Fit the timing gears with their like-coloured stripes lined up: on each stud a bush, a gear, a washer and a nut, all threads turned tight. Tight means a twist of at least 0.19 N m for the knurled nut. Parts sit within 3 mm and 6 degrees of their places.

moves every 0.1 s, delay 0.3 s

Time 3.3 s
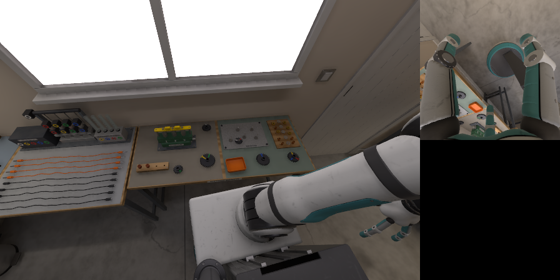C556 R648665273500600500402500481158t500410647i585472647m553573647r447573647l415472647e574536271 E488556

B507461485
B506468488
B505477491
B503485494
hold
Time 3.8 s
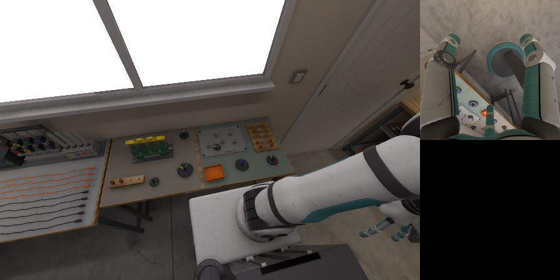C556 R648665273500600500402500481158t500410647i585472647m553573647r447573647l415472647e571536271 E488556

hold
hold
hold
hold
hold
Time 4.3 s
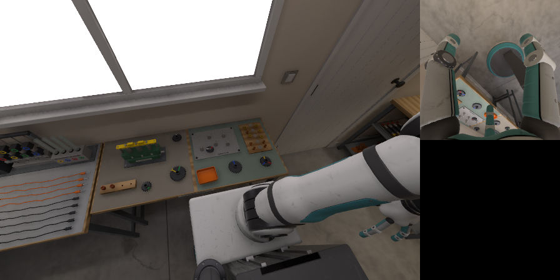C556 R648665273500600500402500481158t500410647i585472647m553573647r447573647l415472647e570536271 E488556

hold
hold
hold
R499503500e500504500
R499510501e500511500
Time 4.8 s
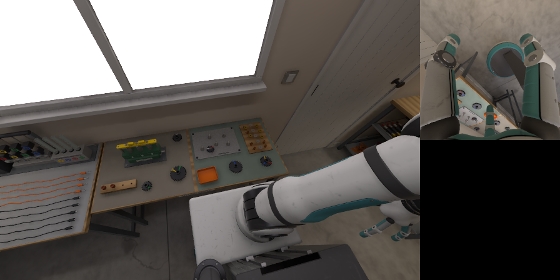C556 R648665273500600500402500481158t500410647i585472647m553573647r447573647l415472647e571536271 E488556

R499517501e500518500
R499523500e502521500
R499524500e503522500
R499522501e502521500
R499519501e500520500
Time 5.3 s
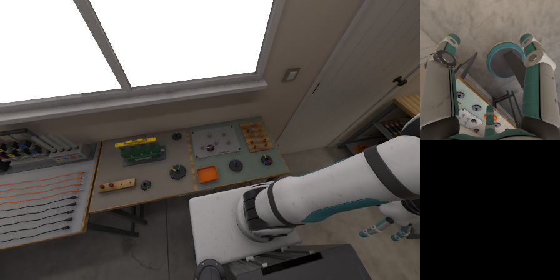C556 R648666273500600500402500481158t500410647i585472647m553573647r447573647l415472647e571537271 E488556

R499519500e500520500
R499519500e500520500
R499519500e500520500
R499517501e499519500
R499512501e496518500
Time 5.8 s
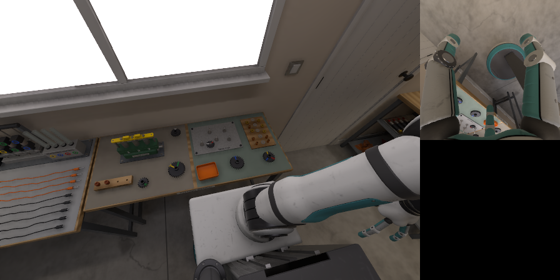C556 R648667273500600500402500481158t500410647i585472647m553573647r447573647l415472647e572537271 E488556

hold
hold
R500499500
hold
hold
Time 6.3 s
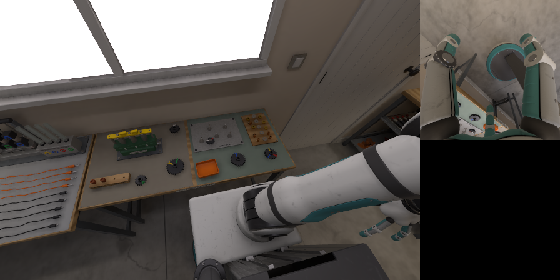C556 R648665273500600500402500481158t500410647i585472647m553573647r447573647l415472647e571536271 E488556

R497500504500499500500t500502500i498501500m499498500r501498500l502501500
R494501508500497500500t500505500i495502500m497496500r503496500l505502500
R490502514500494500500t500509500i492503500m495493500r505493500l508503500
R486504520500492499500t500510500i491503500m494492500r506492500l509503500
R482505527500489499500t500510500i490503500m494491500r506491500l510503500
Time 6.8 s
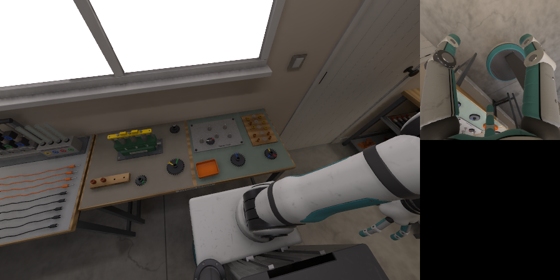C556 R647665275500600500402500478158t500412647i583473647m551571647r449571647l417473647e570536271 E488556

R479505532500486500500t500507500i490503500m494491500r506491500l510503500
R478506534500483500500t500506500i490503500m494491500r506491500l510503500
R477506533500481500500t500505500i490503500m493491500r507491500l510503500
R477506533500480500500t500506500i490503500m493491500r507491500l510503500
R477506534500479501500t500507500i490503500m493491500r507491500l510503500
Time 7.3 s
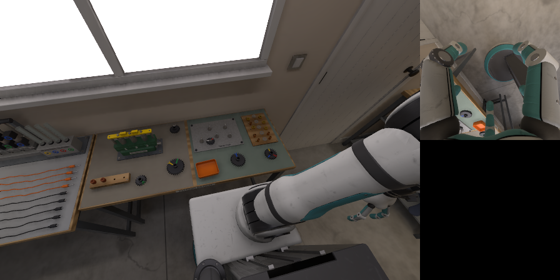C556 R638668290500600500410500456128t500426647i568478647m542558647r458558647l432478647e566535276 E488556

R478506534501478501500t500508500i489503500m493491500r507491500l511503500
R478506533501479500500t500508500i489504500m493491500r507491500l511504500
R478506533501479500500t500509500i489504500m493491500r507491500l511504500
R478506534501479500500t500509500i489504500m493491500r507491500l511504500
R478506534500479500500t500508500i489504500m493490500r507490500l511504500
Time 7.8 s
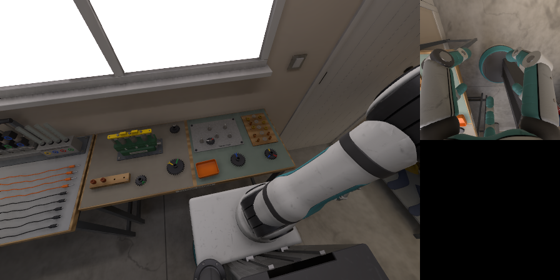C556 R626672309500600499435500424099t500437647i553482647m532544647r468544647l447482647e563534281 E488556

R478506533500479501500t500509500i489504500m493490500r507490500l511504500
R478506533501479501500t500510500i489504500m493490500r507490500l511504500
R478506533501479500500t500511500i488504500m493490500r507490500l512503500
R478506533501479500500t500511499i488503499m493490499r507490499l512503499
R478506533500479501500t500511499i488503499m493490499r507490499l512504499
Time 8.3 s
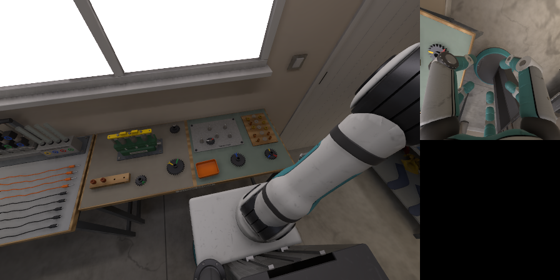C556 R614675328500600499471499404067t500451647i537488647m522531647r478531647l463488647e561535288 E488556

R478506533500479501500t500511500i489503500m496495500r504495500l511504500
R478506533501479500500t500512500i495502500m497496500r503496500l505502500
R478506533501479500500t500511500i495502500m497496500r502496500l505501500
R478506533501479500500t500511500m498497500r502497500
R478506533501479501500t500503498i492503497m496494497r504494497l508503497
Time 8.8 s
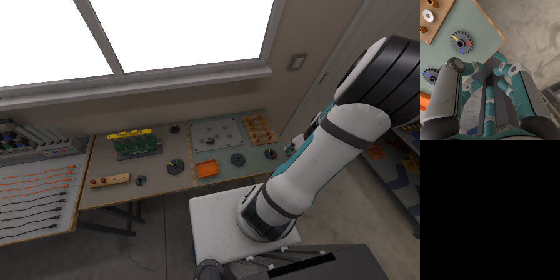C556 R602679347500600499512499401038t500468647i522493647m514520647r486520647l478493647e560538297 E488556

R478506532500479501500t500512494i480507489m488483489r513483489l520507489
R478506532500479500500t500502500i501500500m500500501r500501500l499500500
R478506533501480500500t500503500i497501499m498497499r502497499l503501499
R479507533501480501500t500508496i491504494m493491493r506491493l509504494
R479508532501480501500t500498502i506498503m504505502r497505503l494498503
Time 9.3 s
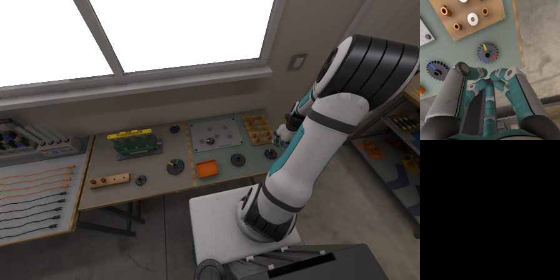C556 R590683365500600499551499414011t500482643i509496642m507509642r493509642l491496642e558542309 E488556

R479510531501482500500t500497503r495507504
R480512529501485500500
R484515523500488500500
R489515516500491500500
R494512509501494500500
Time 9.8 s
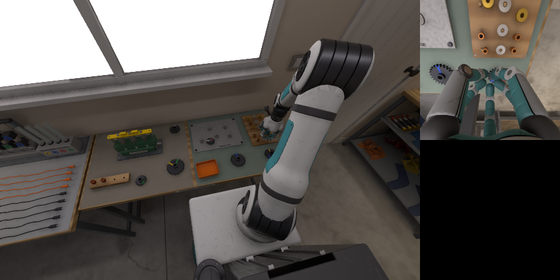C556 R578688384500600500578500437022t500480647i517494646m511515646r489515646l483494646e556549321 E488556

R498509503501496501500
hold
hold
hold
hold
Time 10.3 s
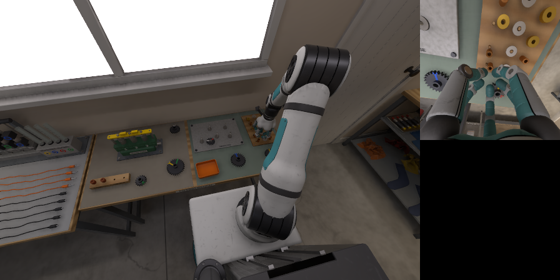C556 R575695389500600500584500446025t500479647i519494647m512516646r488516646l481493647e555554327 E488556

hold
hold
R500499498
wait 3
R500505499
R500511499
R500517499
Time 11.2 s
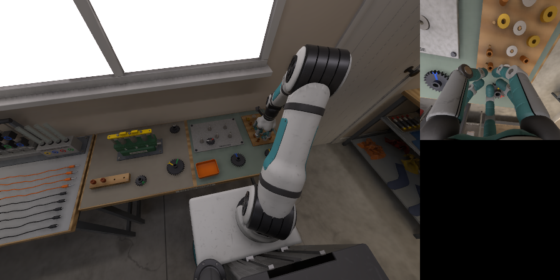C556 R575695388500600500584500446025t500479647i519494647m512516646r488516646l481493647e555553326 E488556

R500520499
R500520499
R500517499
R500512499
R500508499
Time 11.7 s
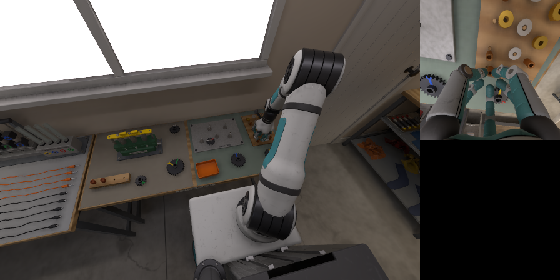C556 R575703388500600500584500446025t500479647i519494647m512516646r488516646l481493647e557559331 E488556

R501504499
hold
R500499499
hold
Rt500502500i498501500m499499500r501499500l502501500
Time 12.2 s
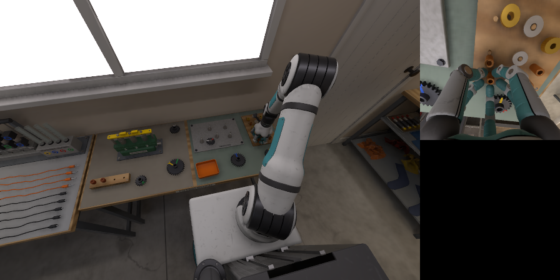C556 R575709388500600500584500446025t500479647i519494647m512516646r488516646l481493647e558562334 E488556

Rt500506500i495502500m497497500r503496500l505502500
Rm497496500
Rt500506500i495502500m497496500r503496500l505502500
Rt500506500i495502500m497496500r503496500l505502500
Rt500506500i495502500m497496500r503496500l505502500
Rt500503498i496501498m498497498r502496498l504501498
Rt500507495i489503493m494491493r507490493l511503493
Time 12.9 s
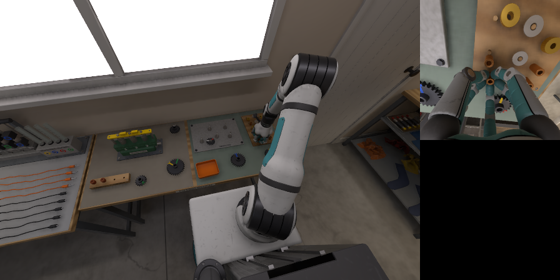C556 R575708388500600500584500446015t500486647i514495647m509513647r491513647l486495647e558561334 E488556

Rt500512491i483505488m490485488r511485488l517505488
Rt500513491i481506487m489485488r511485487l518506487
Rt500513492i482506488m490485489r511486488l517506488
Rt500512493r511486489
Rl516506489
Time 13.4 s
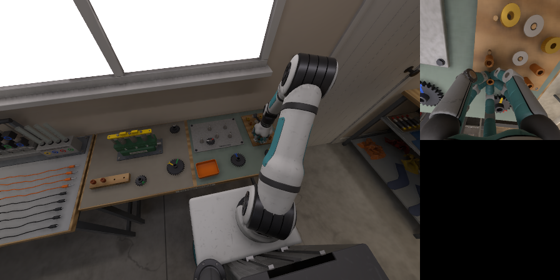C556 R575709388500600500584500446011t500488646i512496647m508512646r492511646l488496646e558562334 E488556

hold
hold
R500493499
R499486499
R494477500
R487470502
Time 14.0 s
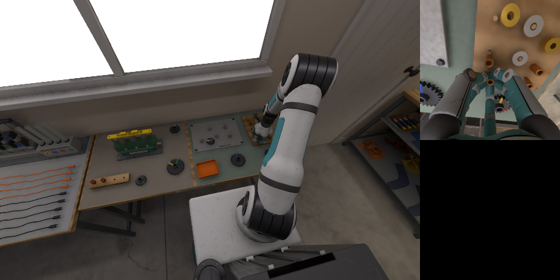C556 R575708388500600500584500446011t500488646i512496646m508512646r492511646l488496646e558561333 E488556

R476472504
R466479507
R457488509
R453495510
R451498510500500500500
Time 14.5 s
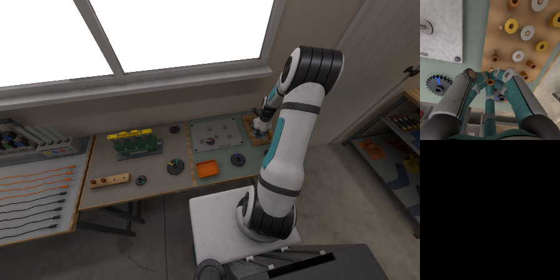C556 R567696390500600500584500446011t500488646i512496646m508512646r492511646l488496646e550553328 E488556

R452500510
R456501509
R461503507
R473504505
R486504502
